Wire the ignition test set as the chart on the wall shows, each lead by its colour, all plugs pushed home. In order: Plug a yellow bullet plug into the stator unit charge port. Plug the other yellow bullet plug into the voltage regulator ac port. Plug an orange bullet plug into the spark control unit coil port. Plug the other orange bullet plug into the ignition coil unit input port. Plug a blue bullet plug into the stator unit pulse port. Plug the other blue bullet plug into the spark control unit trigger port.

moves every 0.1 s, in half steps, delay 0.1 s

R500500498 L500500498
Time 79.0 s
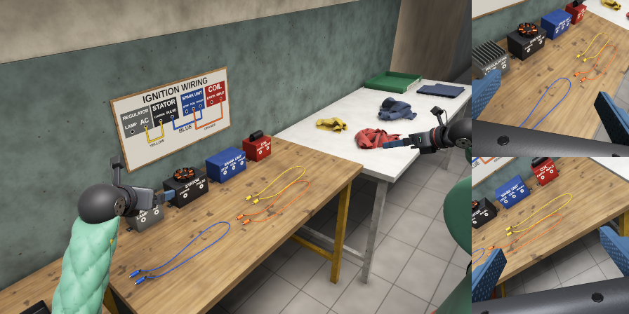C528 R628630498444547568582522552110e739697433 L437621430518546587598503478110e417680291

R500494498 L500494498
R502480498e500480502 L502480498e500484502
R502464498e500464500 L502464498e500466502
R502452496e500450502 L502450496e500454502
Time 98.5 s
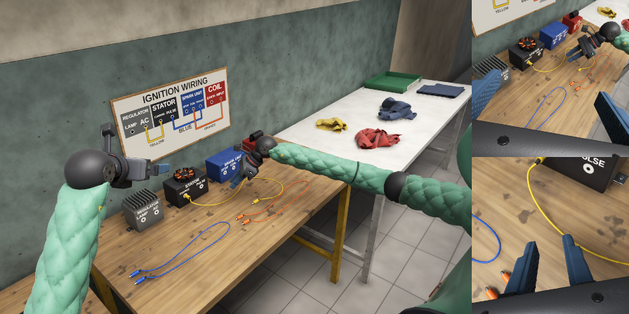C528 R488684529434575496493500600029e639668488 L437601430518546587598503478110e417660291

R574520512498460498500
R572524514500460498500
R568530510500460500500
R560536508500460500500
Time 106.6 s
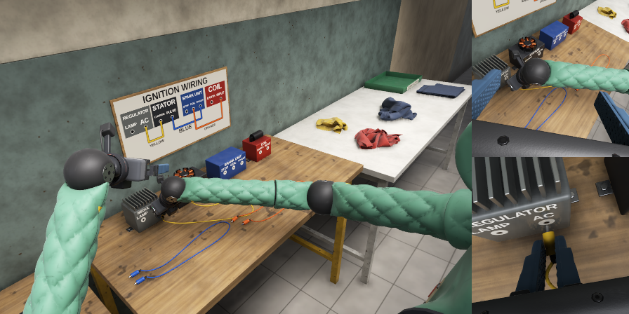C528 R416696501458581541569500572013e565659466 L437601430518546587598503478110e417660291

R494498510
R494498510
R492498512
R490498514
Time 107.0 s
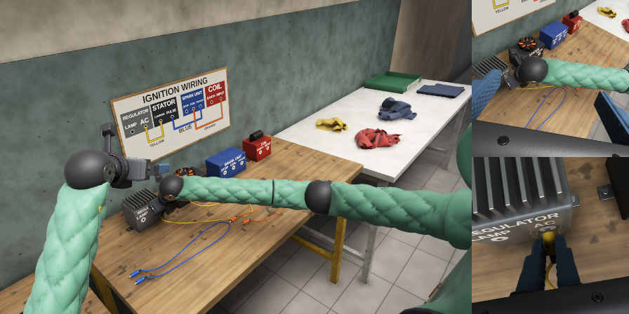C528 R415696503458581540569500572013e563657465 L437600430518546587598503478110e417660291

R488498514
hold
hold
hold
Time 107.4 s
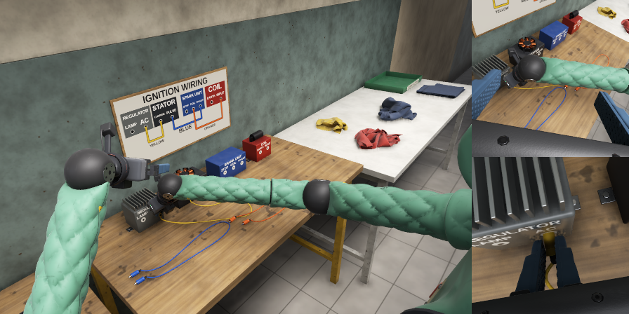C528 R414696503459582540569500572013e561656464 L437600430518546587598503478110e417660291

hold
R498500506
R500500504502500504516
hold
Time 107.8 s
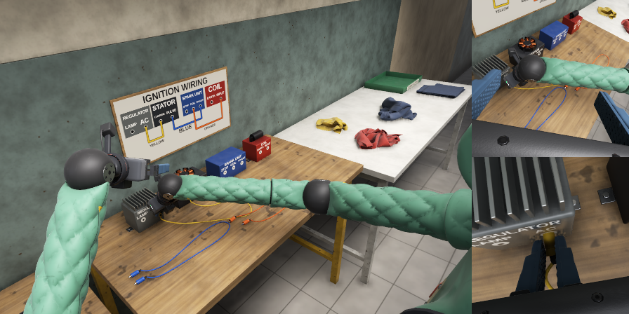C528 R414696503458582540569500572013e561656464 L437601430518546587598503478110e417660291

hold
R504496498
hold
R510492496
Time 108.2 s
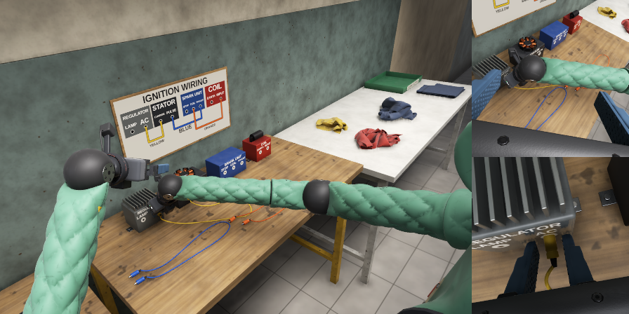C528 R414696504458581541569500572029e562657465 L437601430518546587598503478110e417660291

R514486492
R524476488
R536466486500496500500
R550464488500484500500
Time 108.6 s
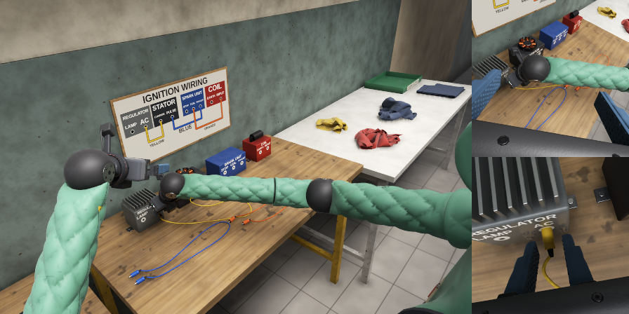C528 R417692502457581541569500572029e565657467 L437601430518546587598503478110e417660291

R558468490500474502500
R562474494500466502500
R562478496502462502500
R564482500502460502500
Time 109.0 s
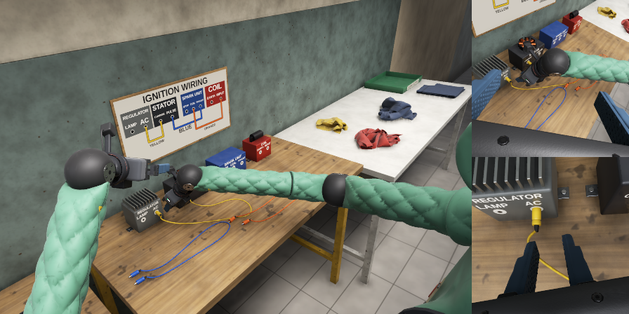C528 R429686500449580532553500585029e579658475 L437600430518546587598503478110e417660291

R566486502500460502500
R568488506500460502500
R568492508500458502500
R570496508498458502500
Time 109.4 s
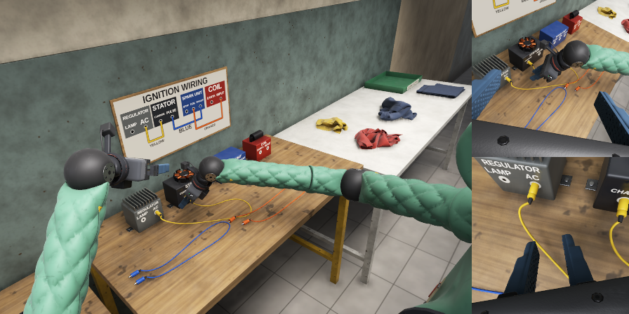C528 R442683500441579517527499596029e596659483 L437601430518546587598503478110e417660291

R568498508498460502500
R570500510500460502500
R568502512500460502500
R570506512498458502500
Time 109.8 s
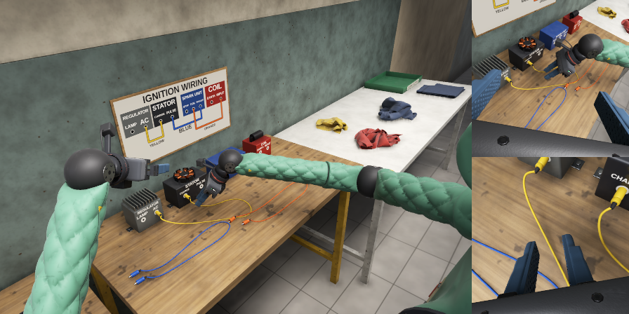C528 R456683502438578500499499600029e612660488 L437601430518546587598503478110e417660291

R570510510498460502500
R568512510498460502500
R568514514500460502500
R568518514498460502500
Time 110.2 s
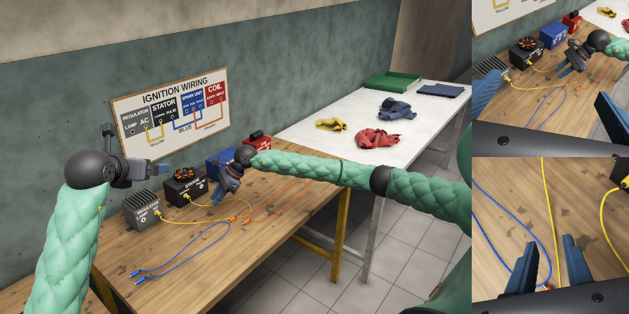C528 R470685504439577480469500595029e624662489 L437601430518546587598503478110e417660291

R564524508498460502500
R562532508498460502500
R554536506498460500500
R538538498498462500500
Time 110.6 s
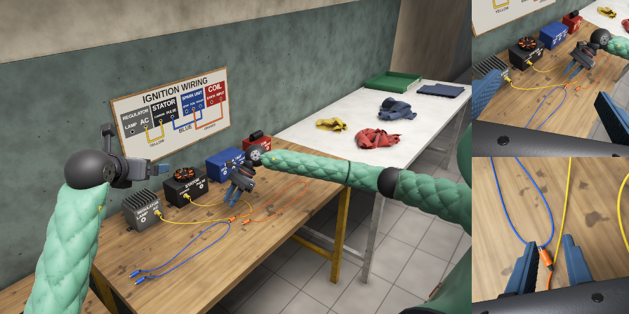C528 R483691505446576463443500582029e632664489 L437601430518546587598503478110e417660291

R522534494498464502500
R510526492500470502500
R504514494500480500500
R504506496500490500500
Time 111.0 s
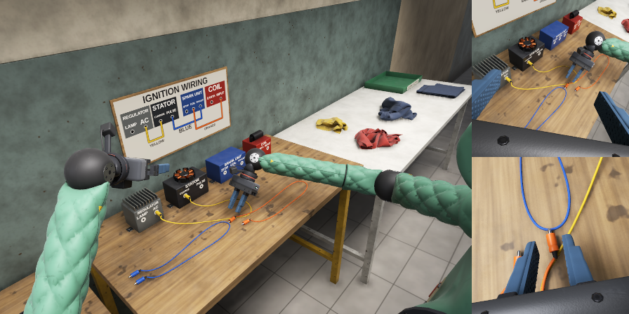C528 R487698504456575451425500566029e630666488 L437601430518546587598503478110e417660291

hold
hold
hold
R496510496500500500492
R494522492
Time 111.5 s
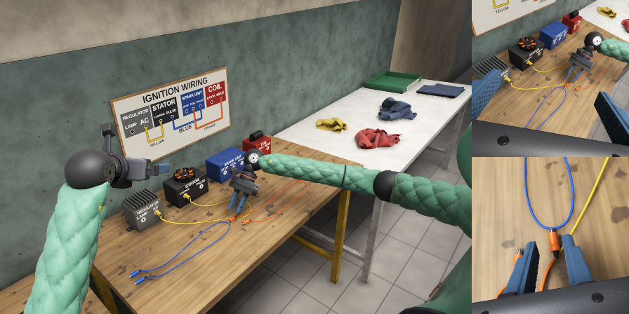C528 R487698504457575449423500564029e629666488 L437601430518546587598503478110e417660291

R494528490
R496524492
R498518496
R500514498500500500494
